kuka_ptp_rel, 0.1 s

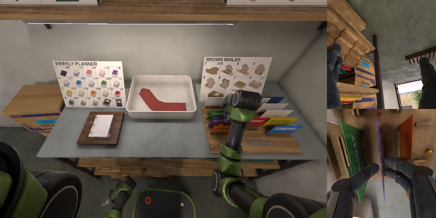R joints 8 15 123 3 -97 165, 540 -296 919, 1 -14 -99, -99 -10 0, 9, tips 0 -13 145, 12 14 146, -12 12 147. L joints 2 -22 69 -42 -88 -1, 159 365 461, 9 49 -87, -89 44 16, 126, tips 0 75 145, 12 -74 147, -12 -74 147. Torso joints 524. Base. Head 6 53. Camera 106 7 1522, 60 6 -80, 10 -100 0

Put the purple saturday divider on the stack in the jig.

R: PTP_REL {A1 -0.04, A2 -0.04, A3 -0.12, A4 -0.03, A5 0.16, A6 0.02}
R: GRIP(0.0)
R: SET_thumb({thumb_x 0.0, thumb_y 1.5, thumb_z 0.0})
R: SET_index({index_x 0.0, index_y -1.1, index_z 0.0})
R: SET_middle({middle_x 0.0, middle_y -1.4, middle_z 0.0})
